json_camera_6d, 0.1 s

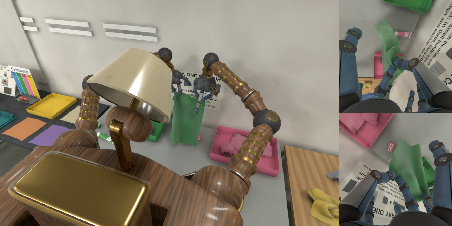R 201 -92 1246, -5 64 77, -94 -30 18, 1, tips 0 -12 179, 115 0 177, 3 9 178, -116 0 177. L 47 -126 1291, 26 69 67, -59 -44 68, 1, tips 0 10 179, 115 0 177, -3 -11 179, -116 0 177. Base. Camera 1908, -1 -80 -60
{"right": {"position": [0.201, -0.092, 1.246], "rotation": [-0.349, 0.711, -0.610, -0.936, -0.300, 0.185], "gripper": 0.001, "thumb": [0.000, -0.012, 0.179], "index": [0.115, 0.000, 0.177], "middle": [0.003, 0.009, 0.178], "ring": [-0.116, 0.000, 0.177]}, "left": {"position": [0.047, -0.126, 1.291], "rotation": [-0.764, 0.573, -0.297, -0.591, -0.437, 0.678], "gripper": 0.001, "thumb": [0.000, 0.010, 0.179], "index": [0.115, 0.000, 0.177], "middle": [-0.003, -0.011, 0.179], "ring": [-0.116, 0.000, 0.177]}, "base": [0.000, 0.000, 0.000]}

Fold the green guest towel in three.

{"right": {"position": [0.202, -0.092, 1.246], "rotation": [-0.349, 0.711, -0.610, -0.936, -0.300, 0.185], "gripper": 0.000, "thumb": [0.000, 0.004, 0.169], "index": [0.116, 0.000, 0.177], "middle": [0.000, -0.012, 0.164], "ring": [-0.115, 0.000, 0.177]}, "left": {"position": [0.047, -0.126, 1.290], "rotation": [-0.764, 0.573, -0.297, -0.591, -0.437, 0.678], "gripper": 0.000, "thumb": [0.000, -0.006, 0.169], "index": [0.115, 0.000, 0.177], "middle": [0.000, 0.014, 0.163], "ring": [-0.115, 0.000, 0.177]}, "base": [0.000, 0.000, 0.000]}
